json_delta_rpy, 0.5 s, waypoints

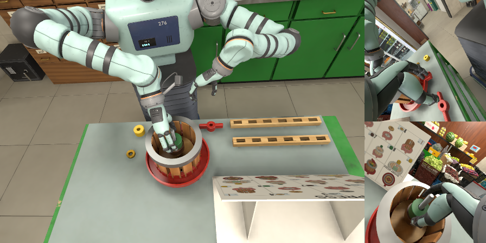R 557 6 164, 5 27 -96, 99 -17 1, 55, tips 13 4 104, 20 72 105, 6 73 106. L 399 132 153, 0 0 -100, -9 100 0, 53, tips 13 -7 105, 20 -72 105, 5 -72 105. Base. Camera 892 25 686, -60 2 -80, 15 98 -8

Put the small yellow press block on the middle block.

{"right": {"position": {"x": -22.2, "y": -53.8, "z": 78.5}, "rotation": {"roll": -5.5, "pitch": 1.0, "yaw": -0.1}, "grip": 0.57, "thumb": {"thumb_x": 0.0, "thumb_y": 4.8, "thumb_z": -0.1}, "index": {"index_x": 0.0, "index_y": -3.8, "index_z": -0.1}, "middle": {"middle_x": 0.0, "middle_y": -3.8, "middle_z": 0.0}}, "left": {"position": {"x": 0.6, "y": -46.1, "z": -10.9}, "grip": 0.66, "thumb": {"thumb_x": 0.1, "thumb_y": 0.3, "thumb_z": 0.0}, "index": {"index_x": 0.0, "index_y": -0.2, "index_z": 0.0}, "middle": {"middle_x": 0.0, "middle_y": 0.0, "middle_z": -0.3}}, "base": {"forward": 0.1, "left": -0.1, "turn_left": 0.0}}
